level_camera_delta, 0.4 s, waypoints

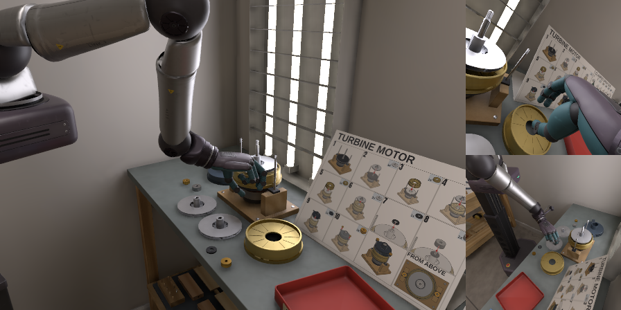R 40 425 843, 38 92 5, 91 -38 14, 32, tips 15 23 124, 23 70 126, 6 70 125, -10 41 64, -22 40 58. Base. Camera 572, 0 37 93, 100 1 0

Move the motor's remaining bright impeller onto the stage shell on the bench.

R523408637493486534501t500500500i500500500m500500500r500499502l501500502 B500500500
